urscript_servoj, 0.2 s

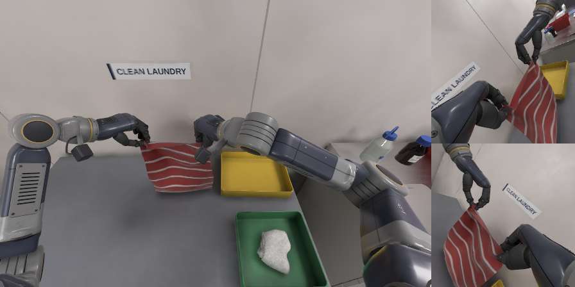R joints 26 72 -70 110 42 -68 40, 500 43 336, 29 22 -93, 74 57 36, 0, tips 13 40 125, 21 51 126, 4 51 126, -13 47 122, -27 49 109. L joints 60 53 -44 105 77 -81 -21, 505 226 336, 27 -24 -93, -69 62 -36, 0, tips 16 -43 122, 21 -58 125, 4 -57 124, -13 -54 122, -28 -56 110. Torso joints 641. Base. Head 0 44. Camera 116 1 707, 72 0 -70, 0 -100 0
servoj([0.4503, 1.2622, -1.2266, 1.9140, 0.7309, -1.1853, 0.6949]) # right
rq_move(255) # right
set_thumb([0.013, 0.040, 0.125]) # right
set_index([0.021, 0.051, 0.126]) # right
set_middle([0.004, 0.051, 0.126]) # right
set_ring([-0.013, 0.047, 0.122]) # right
set_little([-0.027, 0.049, 0.109]) # right
servoj([1.0501, 0.9182, -0.7752, 1.8356, 1.3390, -1.4150, -0.3621]) # left
rq_move(255) # left
set_thumb([0.016, -0.043, 0.122]) # left
set_index([0.021, -0.058, 0.125]) # left
set_middle([0.004, -0.057, 0.124]) # left
set_ring([-0.013, -0.054, 0.122]) # left
set_little([-0.028, -0.056, 0.110]) # left
set_torso([0.641])
set_base([0.000, 0.000, 0.0000])
set_head([-0.0015, 0.7664])

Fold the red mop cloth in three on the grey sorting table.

servoj([0.4615, 1.2316, -1.2850, 1.9773, 0.6953, -1.2253, 0.7489]) # right
set_thumb([0.017, 0.059, 0.117]) # right
set_index([0.020, 0.040, 0.121]) # right
set_middle([0.004, 0.046, 0.123]) # right
set_ring([-0.013, 0.048, 0.122]) # right
set_little([-0.028, 0.050, 0.109]) # right
servoj([1.1132, 0.8447, -0.8165, 1.9118, 1.3154, -1.4614, -0.3724]) # left
set_thumb([0.017, -0.051, 0.119]) # left
set_index([0.020, -0.050, 0.123]) # left
set_middle([0.004, -0.055, 0.123]) # left
